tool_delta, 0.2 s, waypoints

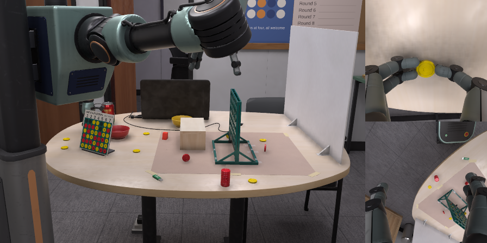R 87 139 1009, 0 100 0, -72 0 69, 126, tips 0 -75 146, 12 74 147, -12 74 147. L -466 568 1797, 0 100 0, -16 0 -99, 24, tips 0 22 129, 12 -18 130, -12 -21 131. Base. Camera 570, 0 28 96, 100 0 0

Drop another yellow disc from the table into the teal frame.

L492504483502501496484t500497500i500502500m500504499 B500500500
